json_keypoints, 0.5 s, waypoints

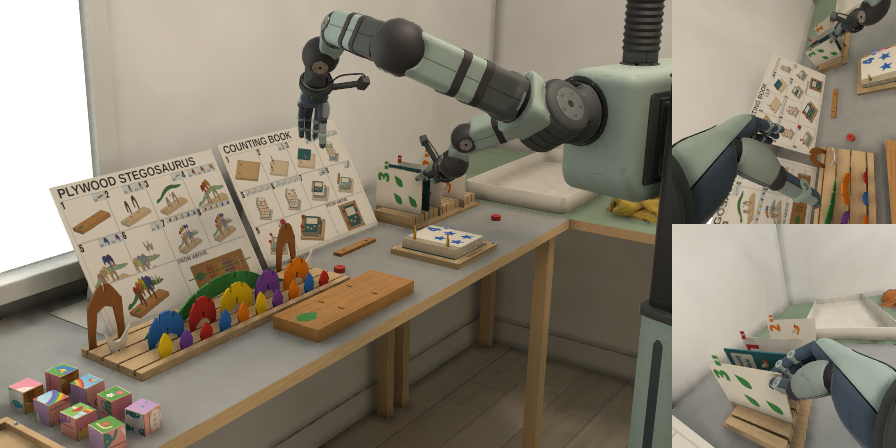R 742 -103 129, 84 20 -51, 24 -97 1, 0, tips 12 35 104, 20 45 105, 5 45 105, -8 34 52. L 531 372 325, -1 0 -100, -91 41 1, 81, tips 13 10 103, 18 -89 104, 3 -89 105, -11 -90 102. Base. Camera -914 1408 694, 76 -57 -30, -60 -80 0
{"right": {"points": [641.1, -127.6, 190.1, 739.5, -93.6, 129.4, 744.2, -113.1, 129.5], "thumb": [12.4, 34.7, 104.2], "index": [19.9, 44.9, 104.9], "middle": [4.7, 44.7, 104.7], "ring": [-8.3, 34.0, 51.8]}, "left": {"points": [531.1, 371.8, 444.8, 484.6, 392.9, 325.1, 576.4, 351.9, 324.5], "thumb": [12.6, 10.3, 103.3], "index": [17.7, -89.0, 104.3], "middle": [3.4, -89.5, 105.3], "ring": [-10.6, -90.1, 102.1]}, "base": [0.0, 0.0, 0.000]}

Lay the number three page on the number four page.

{"right": {"points": [640.9, -128.6, 234.0, 739.1, -93.5, 173.7, 744.0, -113.1, 173.7], "thumb": [14.4, 51.2, 96.8], "index": [18.1, 37.1, 101.5], "middle": [4.4, 38.0, 101.1], "ring": [-8.2, 34.0, 48.5]}, "left": {"points": [530.0, 372.5, 444.8, 484.5, 393.0, 324.7, 576.3, 351.8, 325.0]}, "base": [0.1, 0.0, -0.001]}
